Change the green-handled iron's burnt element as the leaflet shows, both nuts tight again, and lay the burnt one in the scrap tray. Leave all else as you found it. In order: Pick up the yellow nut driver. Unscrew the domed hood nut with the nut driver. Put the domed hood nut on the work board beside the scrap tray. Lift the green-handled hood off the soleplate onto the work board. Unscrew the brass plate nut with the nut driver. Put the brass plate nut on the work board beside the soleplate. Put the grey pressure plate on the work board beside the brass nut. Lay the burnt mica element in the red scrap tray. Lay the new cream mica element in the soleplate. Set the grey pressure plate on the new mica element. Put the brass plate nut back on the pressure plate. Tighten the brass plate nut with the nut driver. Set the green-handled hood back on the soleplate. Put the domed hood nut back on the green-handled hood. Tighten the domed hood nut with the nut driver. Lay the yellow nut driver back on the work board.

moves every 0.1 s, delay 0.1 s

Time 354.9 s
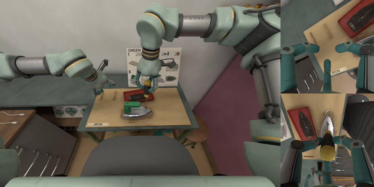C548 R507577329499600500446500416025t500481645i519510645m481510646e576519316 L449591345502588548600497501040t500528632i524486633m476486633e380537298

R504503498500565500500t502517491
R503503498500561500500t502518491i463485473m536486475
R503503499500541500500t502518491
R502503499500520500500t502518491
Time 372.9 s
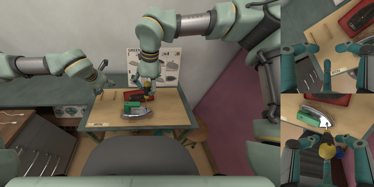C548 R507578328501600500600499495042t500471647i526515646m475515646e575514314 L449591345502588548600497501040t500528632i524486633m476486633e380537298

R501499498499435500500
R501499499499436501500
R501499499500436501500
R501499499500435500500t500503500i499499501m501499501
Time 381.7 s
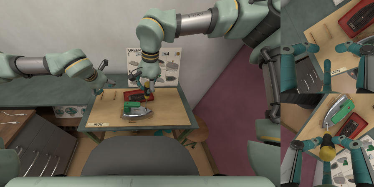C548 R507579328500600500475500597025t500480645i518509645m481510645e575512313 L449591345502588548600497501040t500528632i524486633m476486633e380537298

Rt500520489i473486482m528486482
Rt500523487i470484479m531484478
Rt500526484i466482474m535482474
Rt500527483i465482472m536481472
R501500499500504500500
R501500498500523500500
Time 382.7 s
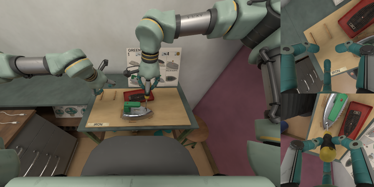C548 R507579328500600500520500598024t500481644i517510645m481510645e575512313 L449591345502588548600497501040t500528632i524486633m476486633e380537298

R501500499500566501500
R501500499500566501500t500526484m537482471
R501500499500566500500
R501500499500566500500
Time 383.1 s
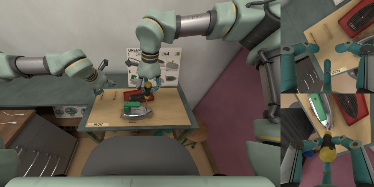C548 R507579329500600500586500552024t500481644i518510645m481510645e575514314 L449591345502588548600497501040t500528632i524486633m476486633e380537298

R501500499500566500500
R501500498500566500500
R501500498500566500500
R501500499500566500500
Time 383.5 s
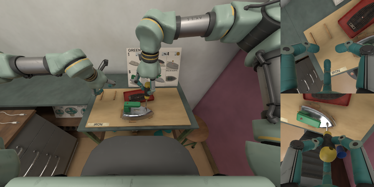C548 R507579329500600500596500472024t500481644i518509645m481510645e575515314 L449591345502588548600497501040t500528632i524486633m476486633e380537298

R501500499500566500500
R501500499500566500500
R501500499501566500500
R501500499501566500500i464483472
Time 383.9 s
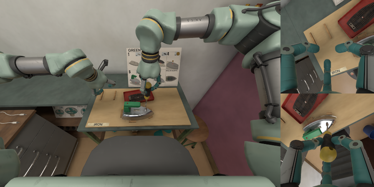C548 R507579329500600499543499410024t500481644i518509645m481510645e575517315 L449591345502588548600497501040t500528632i524486633m476486633e380537298

R501500498500565500500
R501500498500565500500
R501500499500563500500
R501500499500551500500
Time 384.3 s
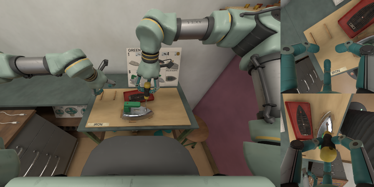C548 R507579329500600500463500407024t500481644i519509645m482511645e576520316 L449591345502588548600497501040t500528632i524486633m476486633e380537298

R501499499500536500500i461486471m533479472
R501499498500526500500
R501499499500493500500t500525485i457489470m530475473
Ri457490471m529474473
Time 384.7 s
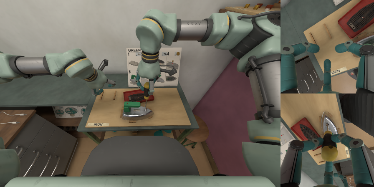C548 R507579329500600500421500438024t500482644i522506645m487515644e576521316 L449591345502588548600497501040t500528632i524486633m476486633e380537298

hold
hold
hold
R501499499501508500500
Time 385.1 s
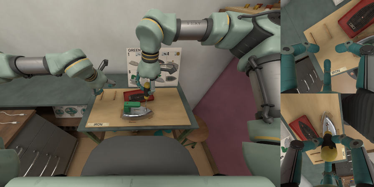C548 R507579329500600500431500428024t500482644i520508645m484512644e576521316 L449591345502588548600497501040t500528632i524486633m476486633e380537298

R501499498501516500500i458489470
R501499498500521500500
R500499499500523501500
R500499499500523501500i457490470m531475472
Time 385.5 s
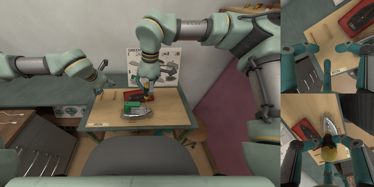C548 R507579328500600500421500439024t500482644i521508645m484513644e576521317 L449591345502588548600497501040t500528632i524486633m476486633e380537298

R501499499501523500500
R501499498501523500500
R500499498500523500500i457492470m530473471
R500499499500523500500t501524486
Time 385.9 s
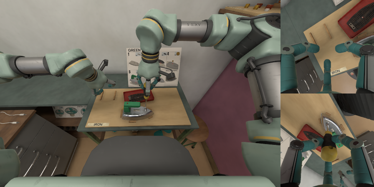C548 R507579329500600500407500463024t500482644i521508645m485513644e576522317 L449591345502588548600497501040t500528632i524486633m476486633e380537298

R500499499500522500500
R500499499501518500500t501524486i455493470m529472471
R500499498501513500500
R501499499500510500500
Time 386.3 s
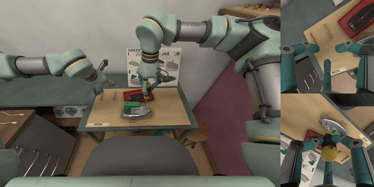C548 R507579329500600500401500488024t500482644i521507645m485513644e576524317 L449591345502588548600497501040t500528632i524486633m476486633e380537298

R501499499500509500500t501524486i454495470m529470471
R500499499500509500500t501524486i454495469
R500499499501509500500t501524486m528470470
R500499499501509500500t501524486i454496469
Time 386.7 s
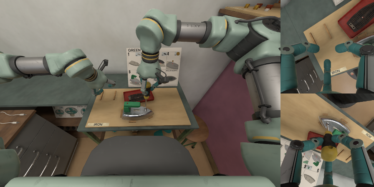C548 R507579329500600500400500497024t500482644i521507645m485513644e576524317 L449591345502588548600497501040t500528632i524486633m476486633e380537298

R500499499500509500500t502524486m528469470
R500499499500510500500t502524486i453496469
R500499499500510500500t502524486i453497468
R501499499501509500500t502524486
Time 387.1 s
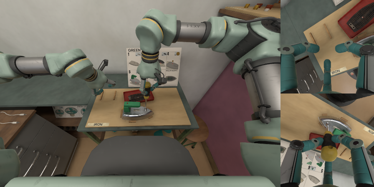C548 R507579329500600499400500507024t500481644i521507645m485513644e576524318 L449591345502588548600497501040t500528632i524486633m476486633e380537298

R501499499501509500500t502524486m528468469
R500499499501510500500t502524486i453498468
R500499499500510500500t502524486
R500499499500510500500t502524486i452498468
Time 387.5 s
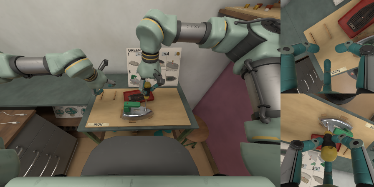C548 R507579329500600500401500516024t500481644i521507645m485513644e576525318 L449591345502588548600497501040t500528632i524486633m476486633e380537298

R501499499500499500500t502524486m527467470
Rt502524486
Rt502524486
R500499499t502524486
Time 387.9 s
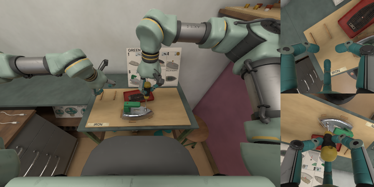C548 R507579329500600500401500516024t500481644i520508645m484512644e576525318 L449591345502588548600497501040t500528632i524486633m476486633e380537298

Rt502525486m527468470
Rt502519490i460496475m525475477
Rt501507497i486497494m509491495
Rt500499500i501500500m500500501
Rt500498500i501501500m498501500
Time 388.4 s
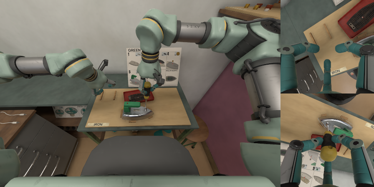C548 R507579329500600500401500516026t500480645i522507645m484512645e576525318 L449591345502588548600497501040t500528632i524486633m476486633e380537298

Rt500497500i501503500m497501500
Rt500497500i501504500m496501500
Rt500486501i509510501m487505501
Ri510510501m487505501
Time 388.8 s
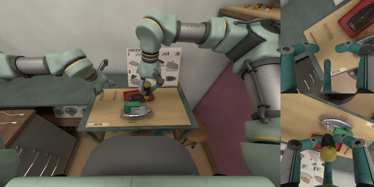C548 R507579329500600500402500517033t500476645i524510646m480514645e576525318 L449591345502588548600497501040t500528632i524486633m476486633e380537298

Rt500490501i507507501
hold
Ri500501500
Rt500499500
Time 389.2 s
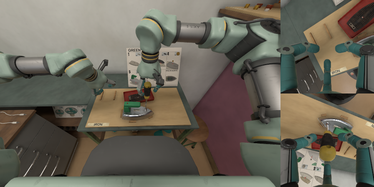C548 R507579329500600500402500518057t500464646i532518647m468519646e576525318 L449591345502588548600497501040t500528632i524486633m476486633e380537298

R500499498501496500500
R500499498501478500500
R500499498501457500500
R501499498500443500500
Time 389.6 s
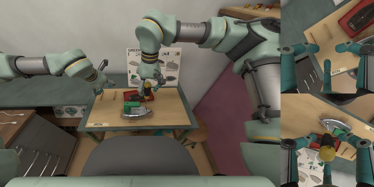C548 R506579328500600501400500502057t500463646i532518647m468519646e576524318 L449591345502588548600497501040t500528632i524486633m476486633e380537298

R501498498500438500500
R501498499500437500500
R501499498500437500500
R501499495500437500500
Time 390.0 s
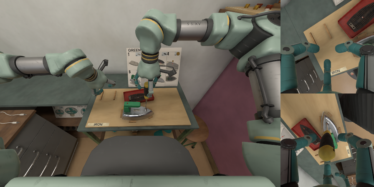C548 R506579328500600500428500430057t500463646i532518647m468519646e576521317 L449591345502588548600497501040t500528632i524486633m476486633e380537298

R500499492501441501500
R502499493504460512500
R504500495506481524500
R507501497505495532500
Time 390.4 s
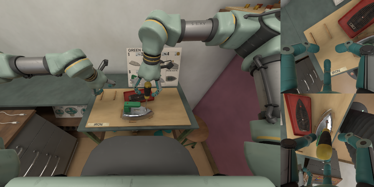C548 R506579327491600502484500401058t500463646i532518647m468519646e579520315 L449591345502588548600497501040t500528632i524486633m476486633e381537298

R508502498505500534500
R506502498504500535500
R504503498505500535500
R504503498505500535500
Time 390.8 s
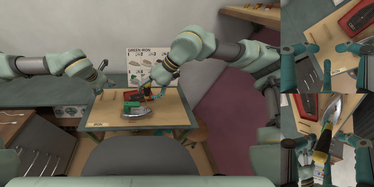C548 R506580326450586507486501401058t500463646i532518647m468519646e601539310 L449591345502588548600497501040t500528632i524486633m476486633e380537298

R504504498505500535500
R503504498504500535500
R502504499504500535500
R502505499505500535500
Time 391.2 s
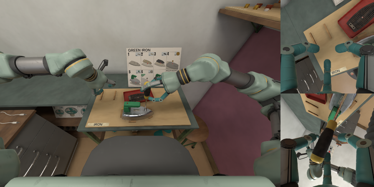C548 R507581326418556512486500401058t500463646i532518646m468519646e617561297 L449591345502588548600497501040t500528632i524486633m476486633e380537298

R502505499505500535500
R501505499505500535500
R500505500504500533500e493563468
R500503500503501523500e490547478
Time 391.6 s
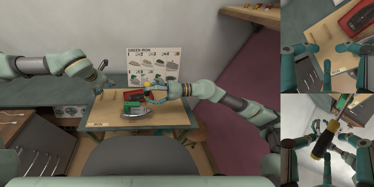C548 R507582326402515513487500401058t500463646i532518646m468519646e623583282 L449591346502588548600497501040t500528632i524486633m476486633e380537298

R500501501502501512500
hold
hold
hold
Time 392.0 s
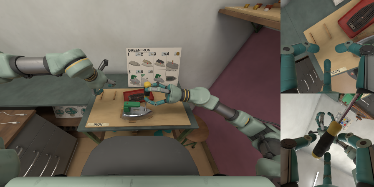C548 R507582327401500514486501401058t500463646i532518646m468519646e621595276 L449591346502588548600497501040t500528632i524486633m476486633e380537298

R499499498
hold
Rt500507500i494496500m506496500
Rt500511500i490494500m509494500
Rt500511500i490494500m509494500
Rt500502500i497498499m503498500
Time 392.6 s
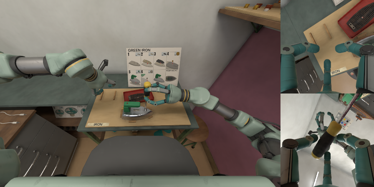C548 R507582327401500514486501401047t500469646i527515647m472516646e621595276 L449591346502588548600497501040t500528632i524486633m476486633e380537298

Rt500513495i484491492m517490492
Rt500525487i471483481m531482481
Rt500532482i466480475m535478474
Ri477481482m522481483
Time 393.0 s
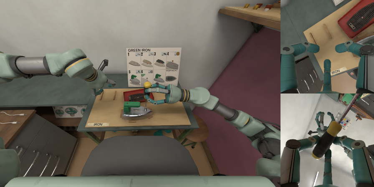C548 R507582327401500514486501401028t500473646i515512643m485513643e621595276 L449591346502588548600497501040t500528632i524486633m476486633e380537298

Rt500528487i487482491m508482493
Rt500523490i496482495m502482496
Rt500524489i497481495m500482496
Rt500523490i499482495m499482496
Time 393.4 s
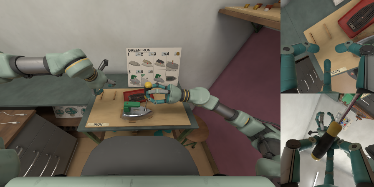C548 R507582326401500514486501401021t500474646i507512641m493513641e621595276 L449591346502588548600497501040t500528632i524486633m476486633e380537298

Rt500522491i502483497m496484498
Rt500521491i504484498m494485499
Rt500520491i507485499m491485500
Rt500520492i507486499m491487500
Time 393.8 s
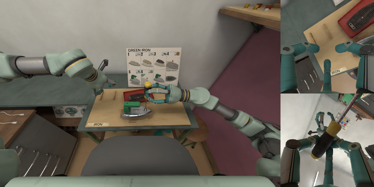C548 R507582326401500514486501401021t500472647i508511642m492511642e621595276 L449591346502588548600497501040t500528632i524486633m476486633e380537298

R499498499t500520492i508487500m491488500
R498498499t500520492
Rt500521491
Rt500522491
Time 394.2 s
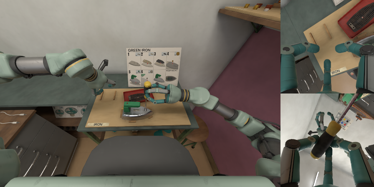C548 R507582327401500514486500401022t500471647i509510642m490511642e620595276 L449591346502588548600497501040t500528632i524486633m476486633e380537298

Rt500523490
hold
Rt500529486i505485498m494486499
Rt500534481i500482494m500482495
Rt500535480i500481494m500481495
Rt500533482i500480494
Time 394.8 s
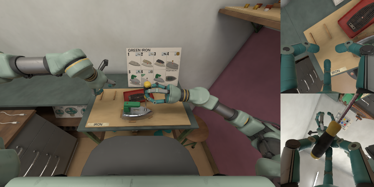C548 R507582327401500514486500401022t500472646i509511642m490511642e620595277 L449591346502588548600497501040t500528632i524486633m476486633e380537298

Rt500529485i501479494m499480495
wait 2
R500498498t500535480i496477491m503477491
R500496498t500538477i493475488m506475489
R500495499t500537478i492474487m508474488
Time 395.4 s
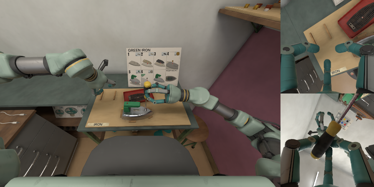C548 R507582326401500514486500401021t500472646i509510642m490511642e620595277 L449591346502588548600497501040t500528632i524486633m476486633e380537298

R500494499m507474488
R500493499i493474487m506474488
R500492499t500537477
R500493499
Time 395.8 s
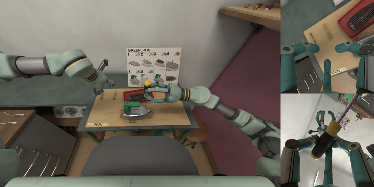C548 R507580327401500514486500401021t500472646i509510642m490510642e621594277 L449591346502588548600497501040t500528632i524486633m476486633e380537298

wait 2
R499498498
hold
Ri494474488
R501494499500499499500
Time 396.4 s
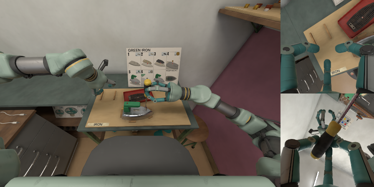C548 R507579326401500514486500401021t500472646i509510642m490510642e621593278 L449591346502588548600497501040t500528632i524486633m476486633e380537298

R502484499501498498500
R506482503504495494500
R513494508510490487500
R519509513515486480500
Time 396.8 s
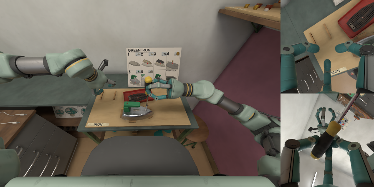C548 R508575327401504510490504401021t500472646i509510642m490510642e622589280 L449591346502588548600497501040t500528632i524486633m476486633e380537298

R523519515518483476500
R523523515518482474500t500538477m505474489
R523524515517482472500
R522523514516483471500
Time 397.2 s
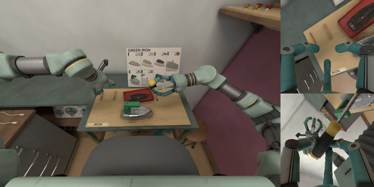C548 R516584332406534494515525404021t500472646i509510642m490511642e621581286 L449591346502588548600497501040t500528632i524486633m476486633e380537298

R522523514515484470500
R521523513515485469500
R521523514514486468500
R521523513513487467500
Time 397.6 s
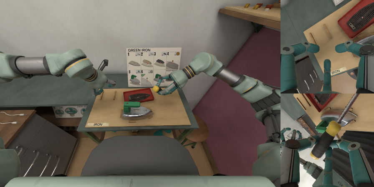C548 R525594338428568486545531416021t500472646i509510642m490511642e617569295 L449591345502588548600497501040t500528632i524486633m476486633e380537298

R521524514513488466500
R520524513512490466500
R520524513512492465500
R519526512511494467500
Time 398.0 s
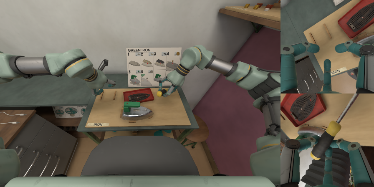C548 R534604343464593490567518428021t500472646i509510642m490511642e611557304 L449591345502588548600497501040t500528632i524486633m476486633e380537298

R516530510509496471500
R511536507507497478500
R506540503
R503539500502499495500
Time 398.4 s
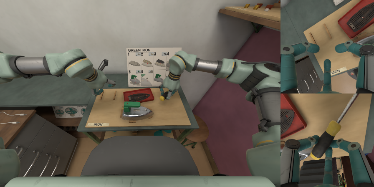C548 R541617348498600499574501433021t500472646i509510642m490511642e602551310 L449591345502588548600497501040t500528632i524486633m476486633e380537298

R501533499
R500526498
R500521498
R500515498
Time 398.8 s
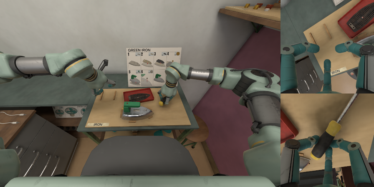C548 R541629347500600500575500433021t500472646i509510642m490511642e600558311 L449591345502588548600497501040t500528632i524486633m476486633e380537298

R500507499
hold
R500499499
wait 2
Rt500523490i494486494m505487495
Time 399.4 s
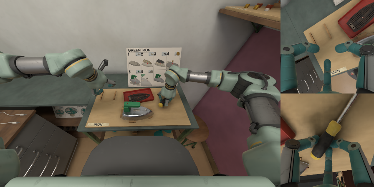C548 R541632348500600500575500433021t500472646i509510642m490511642e600560311 L449591345502588548600497501040t500528632i524486633m476486633e380537298

Rt500502500i500499500m500499500
Rt500499500i501501500m499500500
Rt500497500i503501500m497501500
Rt500497499i504501500m496501500
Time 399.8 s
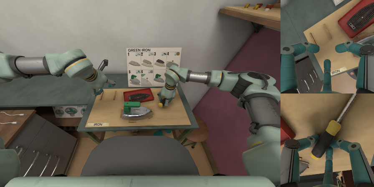C548 R541632348500600500575500433024t500469646i509512643m490512642e600560311 L449591345502588548600497501040t500528632i524486633m476486633e380537298

Rt500494500i512504502m487505502
Rt500489500i519507503m479508503
Rt500493500i518506503m482506503
Rt500498500m489503502
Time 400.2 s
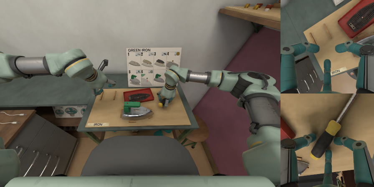C548 R541632348500600500575500433049t500461646i523516645m475517645e600560311 L449591345502588548600497501040t500528632i524486633m476486633e380537298

Rt500503500i507502501
R500494499m498500501
R500484499
R501471498502500500500
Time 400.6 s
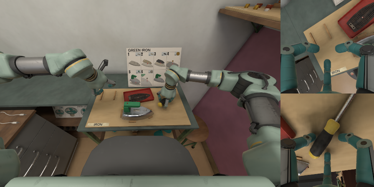C548 R541631348500600500575500433059t500462646i532519646m468519646e600560311 L449591345502588548600497501040t500528632i524486633m476486633e380537298

R502457496505500501500
R503448493511500501500
R504443489518501501500
R505445486522500501500
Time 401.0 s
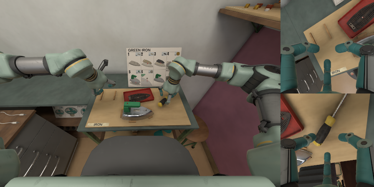C548 R542616346499600509575507434059t500462646i532519646m468519646e604552309 L449591345502588548600497501040t500528632i524486633m476486633e380537298

R505450486522500502500
R505458488518500502500
R503469492513500501500
R502480495508500501500
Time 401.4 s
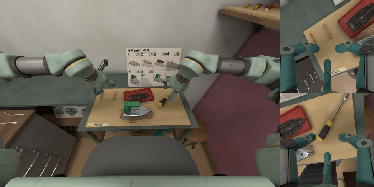C548 R544598343498594535574525438059t500462646i532519646m468519646e612543303 L449591346502588548600497501040t500528632i524486633m476486633e380537298

R501490497504500500500
R500496498
hold
hold
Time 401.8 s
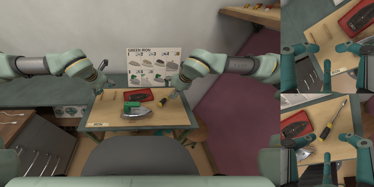C548 R544595342497592540574529439059t500462646i532519646m468519646e613541301 L449591346502588548600497501040t500528632i524486633m476486633e380537298

hold
hold
hold
hold
